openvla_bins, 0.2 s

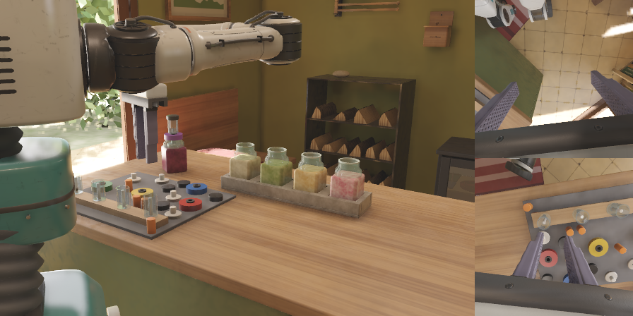R -206 -6 1056, 0 96 26, -62 -21 76, 36. L -668 -80 849, 0 96 27, -94 9 -33, 128. Base. Camera 439, 0 -96 -27

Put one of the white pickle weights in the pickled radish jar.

145 153 139 128 151 133 72 128 128 128 128 128 128 255 128 128 128
